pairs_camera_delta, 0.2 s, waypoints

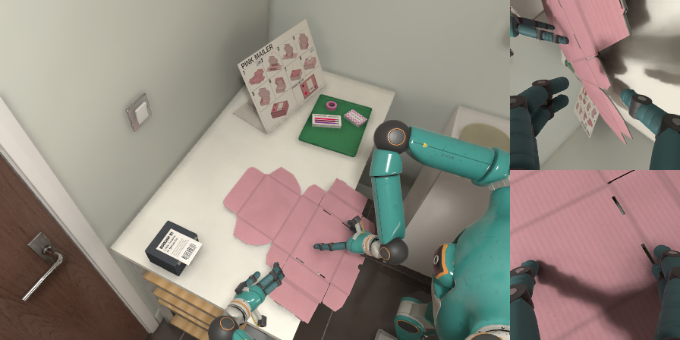R 260 212 1184, -46 -1 89, 83 -37 43, 126, tips 0 -75 145, 12 74 147, -12 75 146. L 33 292 1045, 45 -36 82, -74 36 57, 59, tips 0 39 145, 12 -37 146, -12 -39 147. Base. Camera 1880, 0 -62 -78

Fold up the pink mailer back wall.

R: position x=+0 y=+2 z=+5 rotation rx=-0.2 ry=+0.0 rz=+0.0 thumb thumb_x=+0 thumb_y=+1 thumb_z=+0 index index_x=+0 index_y=+0 index_z=+0 middle middle_x=+0 middle_y=-3 middle_z=+2 | L: position x=-5 y=-3 z=+11 rotation rx=+2.7 ry=+6.4 rz=-12.0 grip=+1 thumb thumb_x=+0 thumb_y=+0 thumb_z=+0 index index_x=+0 index_y=-1 index_z=+0 middle middle_x=+0 middle_y=+0 middle_z=+0 | base forward=+0 left=+0 turn_left=+0.0
